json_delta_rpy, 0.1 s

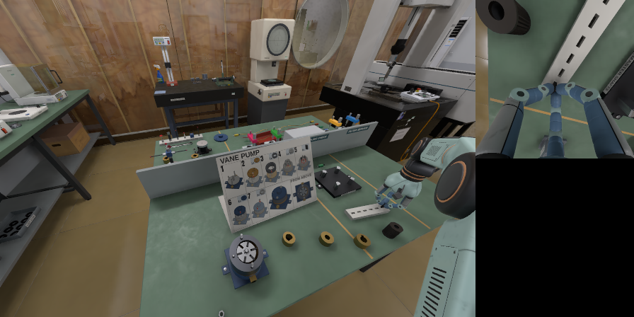R 438 -394 40, 0 0 -100, 99 14 0, 3, tips 0 -10 146, 9 6 145, -6 6 145. Base. Camera 68 207 571, 79 -3 -62, -3 -100 0

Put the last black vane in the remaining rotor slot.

{"arm": {"position": {"x": 0.0, "y": 0.0, "z": 4.0}, "grip": 0.00, "middle": {"middle_x": -0.4, "middle_y": -1.0, "middle_z": 0.1}}}
